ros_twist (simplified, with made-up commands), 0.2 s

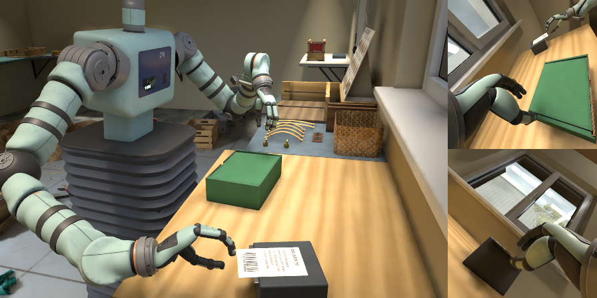R 498 -480 889, 80 32 -50, 47 19 86, 24, tips 13 21 104, 18 58 105, 3 57 105. L 425 56 962, -5 -18 -98, -74 67 -9, 40, tips 13 -13 104, 18 -66 105, 4 -66 105. Base. Camera 688 -958 1279, -34 87 -35, 93 35 -2

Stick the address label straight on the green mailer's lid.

right_twist: {linear: {x: 0.068, y: 0.029, z: -0.036}, angular: {x: 0.00, y: 0.00, z: 0.00}}
right_gripper: {position: 0.024}
right_thumb: {thumb_x: 0.000, thumb_y: 0.000, thumb_z: 0.000}
right_index: {index_x: 0.000, index_y: 0.000, index_z: 0.000}
right_middle: {middle_x: 0.000, middle_y: 0.000, middle_z: 0.000}
left_twist: {linear: {x: 0.002, y: -0.001, z: -0.001}, angular: {x: 0.00, y: 0.00, z: 0.00}}
left_gripper: {position: 0.041}
left_thumb: {thumb_x: 0.000, thumb_y: 0.000, thumb_z: 0.000}
left_index: {index_x: 0.000, index_y: 0.000, index_z: 0.000}
left_middle: {middle_x: 0.000, middle_y: 0.000, middle_z: 0.000}
cmd_vel: {linear: {x: 0.000, y: 0.000}, angular: {z: 0.00}}
